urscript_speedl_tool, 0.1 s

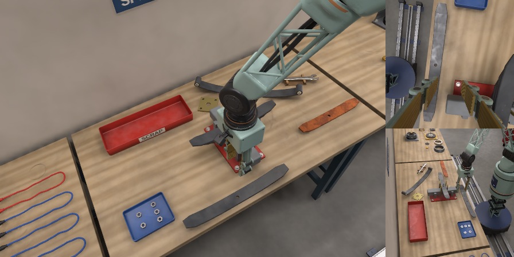R 76 813 473, 1 100 2, -47 -1 88, 62. Base. Camera 960, -7 79 61, 100 9 0

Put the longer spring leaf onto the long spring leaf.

speedl(in_tool([0.081, -0.148, 0.203, 0.00, 0.00, 0.00]), a=5)
rq_move(166)
set_base([0.000, 0.000, 0.00])
